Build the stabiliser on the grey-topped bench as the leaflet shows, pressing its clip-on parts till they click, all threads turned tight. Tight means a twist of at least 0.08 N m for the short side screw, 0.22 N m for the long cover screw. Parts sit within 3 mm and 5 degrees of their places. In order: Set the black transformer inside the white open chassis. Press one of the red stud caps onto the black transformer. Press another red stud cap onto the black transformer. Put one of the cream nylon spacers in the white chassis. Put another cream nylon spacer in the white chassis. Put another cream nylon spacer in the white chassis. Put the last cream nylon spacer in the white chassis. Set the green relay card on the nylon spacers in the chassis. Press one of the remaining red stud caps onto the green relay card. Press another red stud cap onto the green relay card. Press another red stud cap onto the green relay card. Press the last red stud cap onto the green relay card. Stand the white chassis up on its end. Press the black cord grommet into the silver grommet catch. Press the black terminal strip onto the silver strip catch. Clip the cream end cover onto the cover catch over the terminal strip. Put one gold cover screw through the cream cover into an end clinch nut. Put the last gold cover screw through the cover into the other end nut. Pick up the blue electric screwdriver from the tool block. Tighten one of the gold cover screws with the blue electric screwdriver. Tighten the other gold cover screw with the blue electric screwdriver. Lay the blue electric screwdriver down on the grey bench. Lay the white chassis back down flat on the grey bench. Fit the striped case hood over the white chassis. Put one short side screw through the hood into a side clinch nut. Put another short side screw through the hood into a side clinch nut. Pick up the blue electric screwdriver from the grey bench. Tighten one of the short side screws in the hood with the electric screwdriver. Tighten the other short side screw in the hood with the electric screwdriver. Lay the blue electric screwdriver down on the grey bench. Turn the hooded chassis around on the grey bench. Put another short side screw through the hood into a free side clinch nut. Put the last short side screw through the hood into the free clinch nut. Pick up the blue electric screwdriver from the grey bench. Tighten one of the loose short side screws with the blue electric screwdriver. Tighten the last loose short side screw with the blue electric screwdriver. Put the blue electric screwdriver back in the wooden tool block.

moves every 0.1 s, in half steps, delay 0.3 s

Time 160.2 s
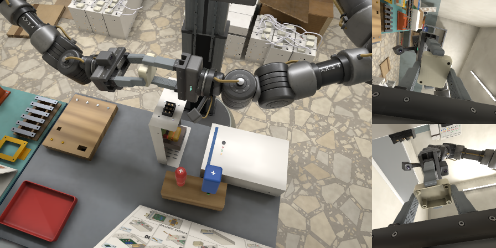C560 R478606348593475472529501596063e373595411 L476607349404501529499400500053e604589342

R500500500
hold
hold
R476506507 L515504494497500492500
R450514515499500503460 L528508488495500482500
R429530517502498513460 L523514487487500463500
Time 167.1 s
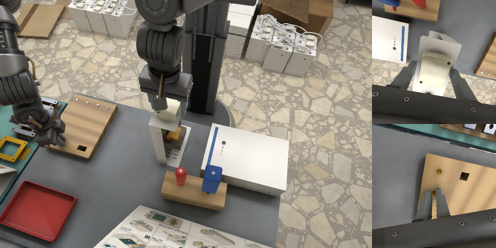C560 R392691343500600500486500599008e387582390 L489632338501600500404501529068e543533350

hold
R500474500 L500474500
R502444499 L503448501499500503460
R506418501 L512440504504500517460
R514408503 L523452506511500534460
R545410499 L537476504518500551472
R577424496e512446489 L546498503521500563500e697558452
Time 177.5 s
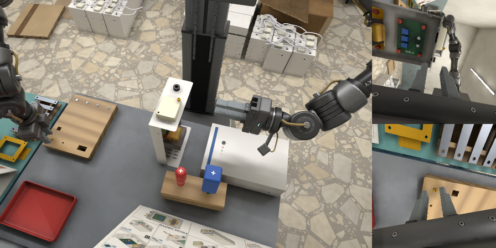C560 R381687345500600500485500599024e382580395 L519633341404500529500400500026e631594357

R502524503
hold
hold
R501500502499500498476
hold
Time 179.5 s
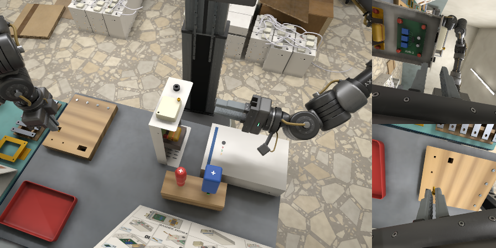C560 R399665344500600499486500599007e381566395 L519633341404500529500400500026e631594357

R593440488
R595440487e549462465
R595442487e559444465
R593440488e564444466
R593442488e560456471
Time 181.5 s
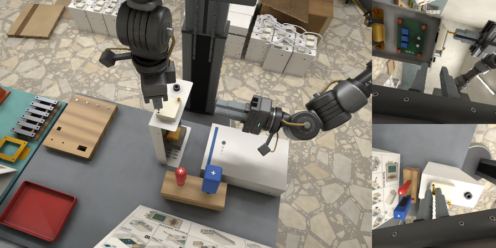C560 R483620333500600500485500599007e438532373 L519633341404500529500400500026e631594357

R499506498
R497510495
R498512497497500499500
R500510500
R499506503500500500500
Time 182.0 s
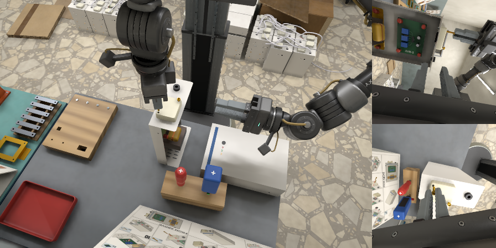C560 R483621334500600500485500599007e438532373 L520633341404500529500400500026e631594357

hold
hold
hold
R500510500
R500518500
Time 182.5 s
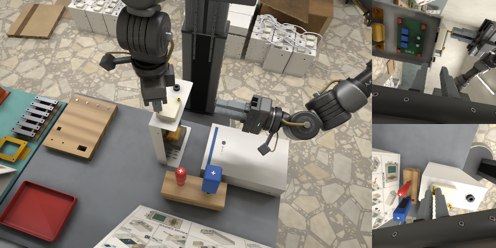C560 R482622333500600499485501599007e438534373 L520633341404500529500400500026e631594357

R500522500
R500520500
hold
R498504501
hold
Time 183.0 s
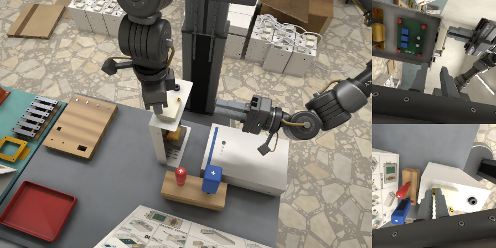C560 R483626333500600499485501599007e438536372 L519633341404500529500400500026e631594357

R500504500
R500504500500500500513
R500502500
R500500500
hold
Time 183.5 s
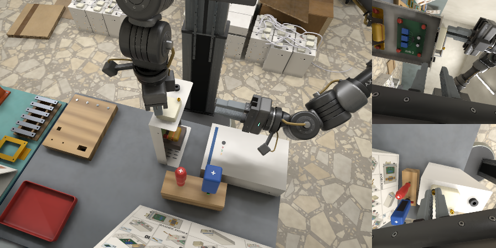C560 R482627333500600499486501599007e438537372 L519633341404500529500400500026e631594357

R500498500498500501500
hold
hold
hold
hold
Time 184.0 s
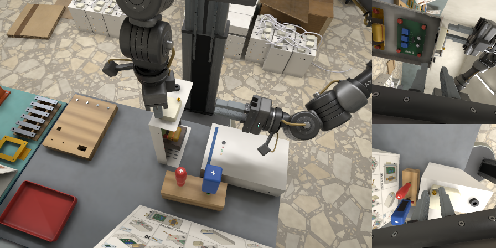C560 R483627333500600498485501599020e438537372 L519633341404500529500400500026e631594357

R498470501500498500500
R495442496498496504540
R477438477487484521540
R459454458477470537540
R448464441470462549533e570452518
R444472434468458553500
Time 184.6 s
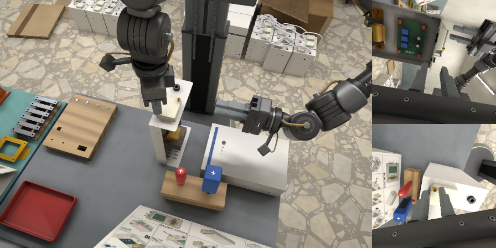C560 R482621333499600498484502599020e438533373 L519633341404500529500400500026e631594357

R442476433468458556500
R442474433467458554500
R445472433467458554500e530502501
R447472437467458554500e515514494
R454482439467460551500e509522489
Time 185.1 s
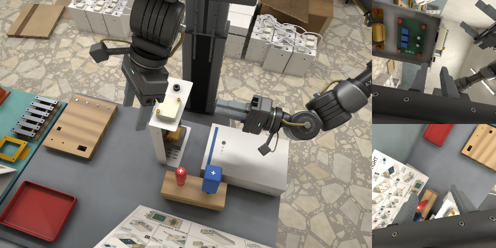C560 R469612318465588467450512586066e453523377 L520633341404500529500400500026e631594357

R460494445471464543500e494536480
R474518465481476530500e492544477
R486534483491488516500
R497528495
hold
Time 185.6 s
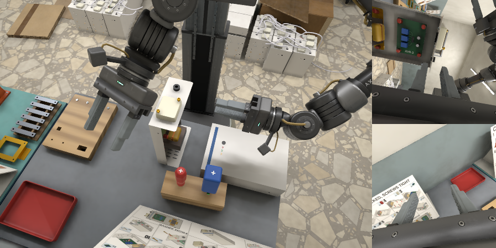C560 R457606302451553431419503559066e457527375 L520633341404500529500400500026e631594357

hold
hold
B500500501
B497500509
B491500524
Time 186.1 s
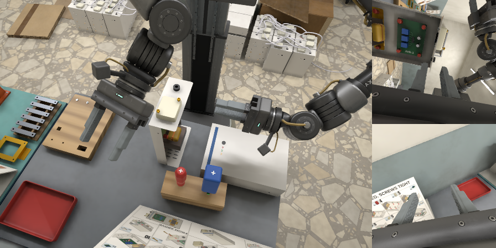C560 R455611299452547426416500555066e457532373 L520633341404500529500400500026e631594357

R504498502 L504498502 B484499542
R510494508498500501500 B479499556
L510496508 B476499565
R506496506 B474498568
B475498566
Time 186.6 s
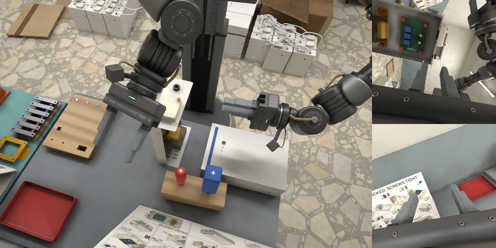C560 R466612298457547423413500549066e463532372 L527633344403501523499400500026e639594368

L496500501 B477499558
L494500499 B482499547
R493502497 B487500533
R495502496 B494500517
R493504493 L496502493
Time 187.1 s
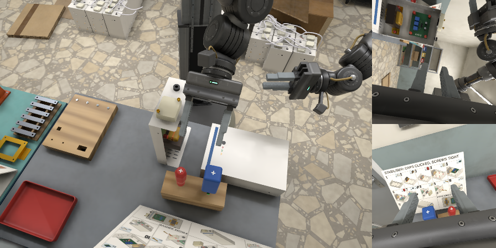C560 R510611305476546415404500527066e488532375 L558633364400500499500400500026e659594413

hold
hold
hold
hold
R503496505
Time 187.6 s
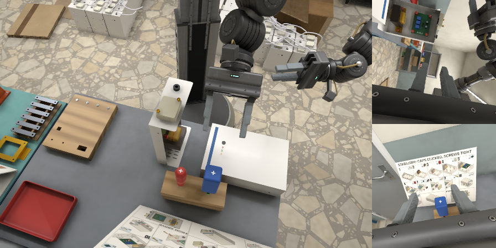C560 R519611308481547413402500521066e494532377 L564633370400500492500400500026e662594425

hold
hold
hold
hold
R499526503e494530485
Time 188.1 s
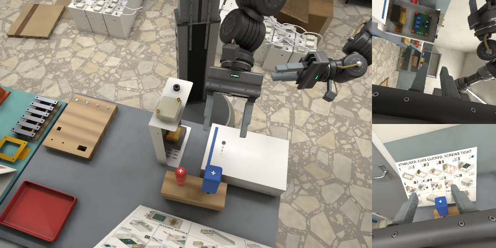C560 R519611308482546413402500521066e494532377 L564633370400500492500400500026e662594425

R499556503e495558475
R497586499e509574477
R499600498e509588477
R500606500e503602476
R499604503e495604479
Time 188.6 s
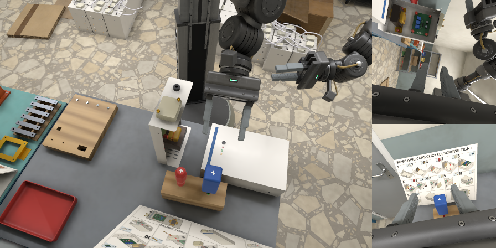C560 R519616308481547413402500521066e493538374 L564633370400500492500400500026e662594425

R498602504e493602486
R498596504e488600489
R499580503e484588494
R498558501e483566497
R500528500e489532498
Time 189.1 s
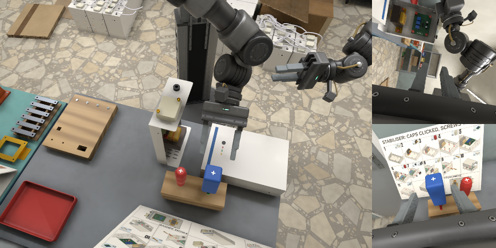C560 R519643308481547413402500521066e494563369 L564633370400500492500400500026e662594425

Re494510499
R501498502
hold
R498502497
R495510482e484512494
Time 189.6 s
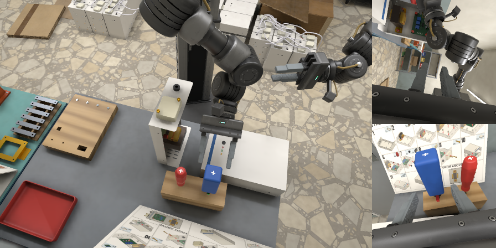C560 R519656308481546413402500521066e491577368 L564633370400500492500400500026e662594425

R489520466e475526495
R487526456502502499500e475528495
R489524455e475526495
R490520461e476526497
R493516468e479522497
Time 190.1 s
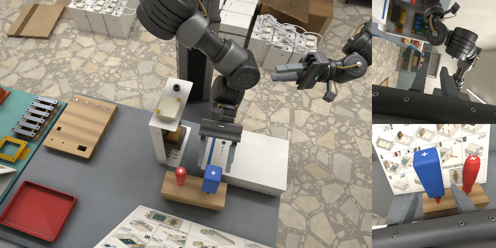C560 R518658305481547414402500521066e488580367 L564633370400500492500400500026e662594425

R495510482499498498500
R497506492
hold
hold
hold
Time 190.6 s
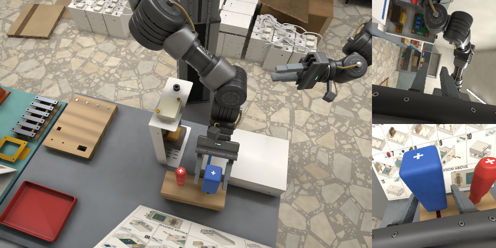C560 R516663295481547414402500522066e483586367 L564633370400500492500400500026e662594425

R500498500500500500460
R500498500500500500460
R500498500500500500460
R500500500500500500460
R498500501500500500490
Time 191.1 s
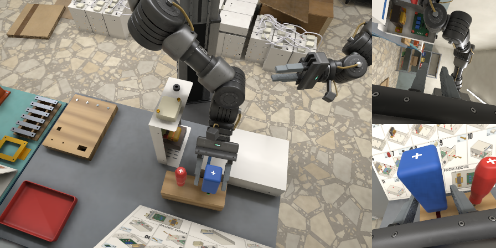C560 R516663295481547414402500521056e483586366 L564633370400500492500400500026e662594425

R498500501500500500490
R500500500500500500490
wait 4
R500472500 L515488519500492500500
R498444501 L534474540500484500500
R498420501 L550462560500476500500
R501416504 L557454570500474500500
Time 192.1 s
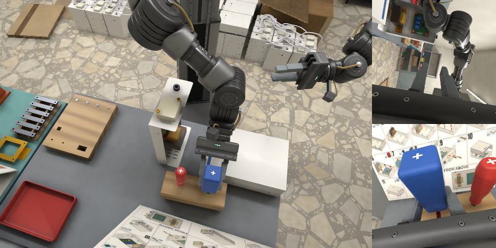C560 R516663295481547414402500521042e483586366 L564633370400500492500400500026e662594425

R502412503 L563452576498472501500
R505410504498494501500 L561454572498472501500
R525408519500472500500 L556466566500474500500
R546408539500448500500e429396492 L548480557501478502500
R559410555500434500500e420388499 L531506539501486502500
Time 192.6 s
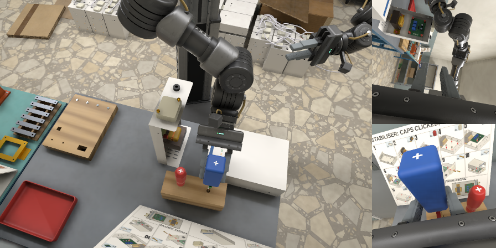C560 R516646295482547414402501521042e479574364 L576623384404500472499400500026e675586450

R561412562500430500500 L513526520498492501500
R565416564502428499500 L503526505
R566416566502426499500 L502512499500500500500
R565412567502426499500
R565408572501426497500e425454524
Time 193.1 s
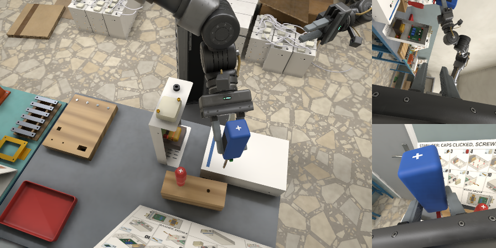C560 R527622306520547414403500478042e462549363 L587621397410500456500400500026e679580470

R565408574499426498500e438464523
R563410576499426498500e456472520
R560418571501428497500e471478515
R551434565501434497500e490488507
R535476544499454498500e501506497
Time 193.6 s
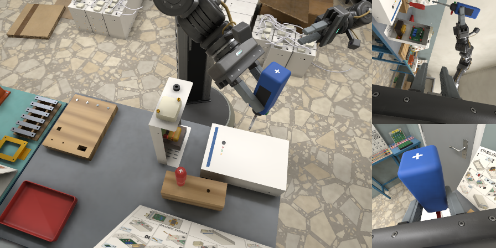C560 R544600324568548444436500423042e442534369 L587623397410500456500400500026e679581470

R518514524499476498500e505524489
R507522510501490497500e503520491
hold
L498500501
hold
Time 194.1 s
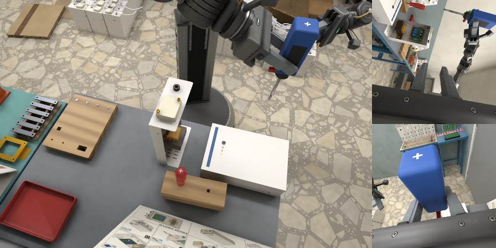C560 R555590338586548481478500402042e439533370 L587623397410500456500400500026e679581470

hold
hold
B501500497
B503500489
B506500477
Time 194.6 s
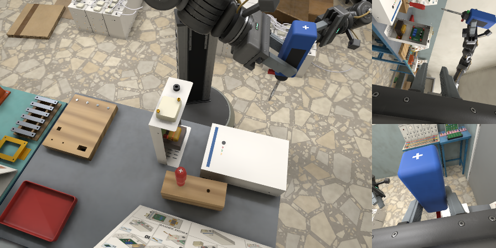C560 R555591338586547482480501402042e439533369 L587623397410500456500400500026e679581470

R496498498 L496500498 B509500465
L495500496 B512499453
R492500496 B515499444
B517499436
B519499430
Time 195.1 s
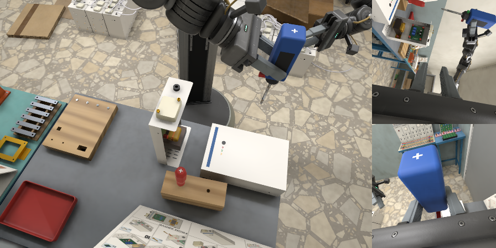C560 R547591334585547477474500404042e433533372 L582623391408500461500400500026e678581458

B520499424
R497498502 B521498422
R497498502500502500500 L496500501 B521498420
L496498501 B521498422
B520498425
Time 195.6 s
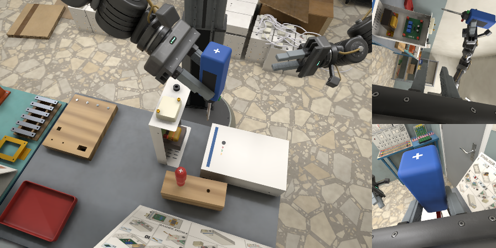C560 R510591322577547458452501412042e409533386 L559623369401500484500400500026e668581411

B519499430
B517499437
L502500503 B515499446
R504496502 B512499454
B509499467
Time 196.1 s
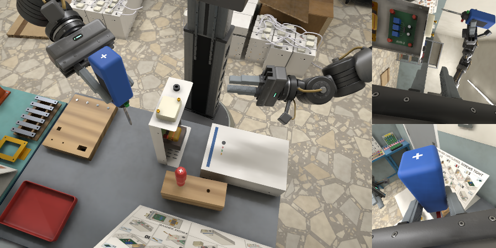C560 R465591320562547437428501430042e386533410 L524623351401500513500400500026e642581361

R506496501 L504498502 B506500478
B503500489
R507498500 L507500500
L506500501
hold
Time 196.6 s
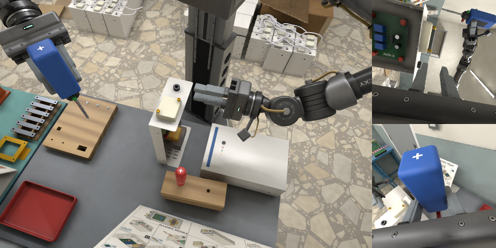C560 R441591324551547428419501442042e378533425 L504623346404500528500400500026e622581337

R499498503500498500500
R497498502
hold
hold
hold
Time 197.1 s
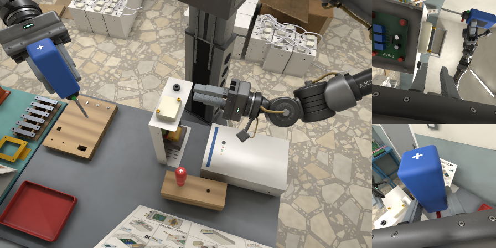C560 R442591324551548428418501442042e378533425 L505623346404500528500400500026e622581337

R525492505 L498522501
R552488509 L497542502
R577482511 L497548502
R591478513 L498542501
R598476516e549464469 L500524500
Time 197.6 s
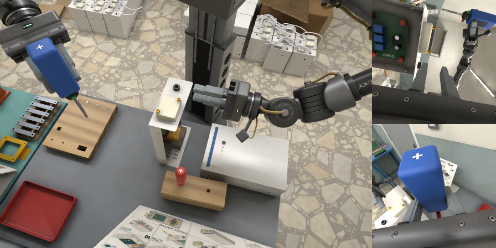C560 R443591325551547429419501442042e378533425 L504625346404500528500400500026e621582336

R598478516 L501508502
R598476516
R595480515
R582498514498500501500
R564520510
